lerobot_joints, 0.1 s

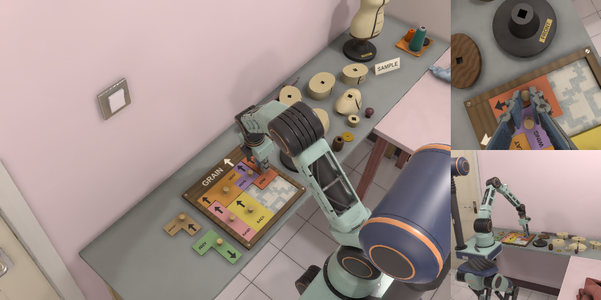R joints -9 35 -30 110 3 38 83, 462 -188 43, -5 -25 -97, -98 19 0, 16. Torso joints 280. Base. Camera -40 602 1284, 40 -48 -78, -76 -65 0
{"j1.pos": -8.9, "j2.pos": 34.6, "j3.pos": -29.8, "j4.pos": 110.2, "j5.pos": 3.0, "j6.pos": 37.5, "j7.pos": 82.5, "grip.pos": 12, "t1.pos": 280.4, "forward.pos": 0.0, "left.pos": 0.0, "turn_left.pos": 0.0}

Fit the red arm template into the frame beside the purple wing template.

{"j1.pos": -8.9, "j2.pos": 34.7, "j3.pos": -29.8, "j4.pos": 110.1, "j5.pos": 3.0, "j6.pos": 37.5, "j7.pos": 82.5, "grip.pos": 23, "t1.pos": 280.4, "forward.pos": 0.0, "left.pos": -0.2, "turn_left.pos": 0.0}
